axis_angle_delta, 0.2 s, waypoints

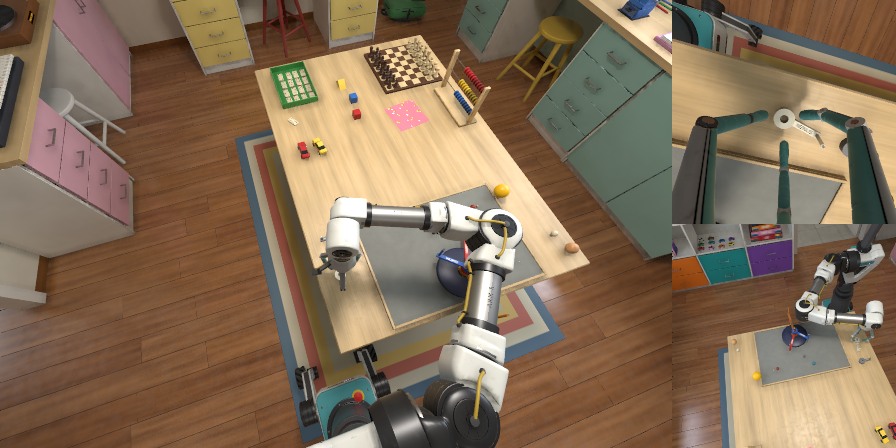R 485 -109 42, 0 0 -100, 97 -25 0, 54, tips 0 -33 199, 29 17 199, -29 17 200. Base. Camera 264 -25 926, 40 -13 -91, -31 -95 0

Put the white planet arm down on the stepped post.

position: 0.0 0.2 -2.1; gripper: 5.4; thumb: 0.0 0.0 0.0; index: 0.1 0.0 0.0; middle: 0.0 0.0 0.0
base: 0.0 0.0 0.0
